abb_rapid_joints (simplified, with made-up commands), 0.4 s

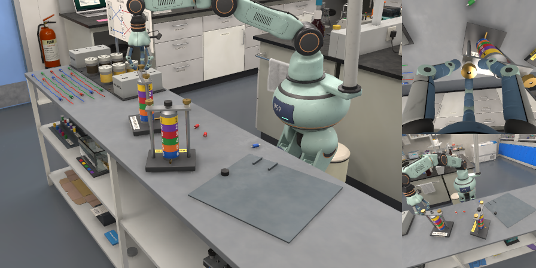R joints 26 55 37 3 83 -87, 612 -295 255, 1 0 -100, 49 87 0, 38, tips 0 -27 146, 24 14 147, -23 13 147. Torso joints 306. Base. Camera 1161 1389 783, -40 -81 -44, -89 45 -2
MoveAbsJ [25.9,54.9,36.8,2.6,83.0,-86.9], v10, fine, tool0;
g_MoveTo 37.7;
Set_thumb [0.0,-26.6,146.4];
Set_index [23.7,13.8,146.6];
Set_middle [-23.1,13.3,146.8];
Set_torso [305.6];
Set_base [0.0,0.0,0.0];

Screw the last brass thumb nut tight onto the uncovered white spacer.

MoveAbsJ [25.8,54.5,37.4,2.3,82.6,-138.4], v10, fine, tool0;
g_MoveTo 35.6;
Set_thumb [0.0,-24.6,146.4];
Set_index [21.5,12.2,146.5];
Set_middle [-20.6,11.8,146.8];
Set_base [0.0,-0.1,0.0];
